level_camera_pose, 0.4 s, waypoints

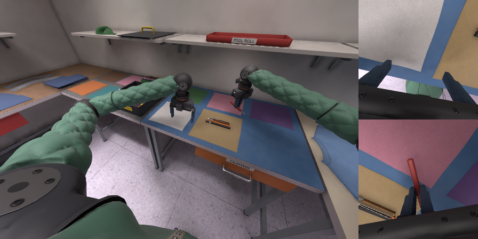R 374 443 644, 0 100 0, 96 0 29, 10. L 15 437 519, 0 100 0, 91 0 -41, 110. Base. Camera 1268, 0 66 75, 100 0 0
R593611411500600500596500529010 L504609380500600500591500459110 B500500500

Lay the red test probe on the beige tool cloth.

R573610395500600500573500569000
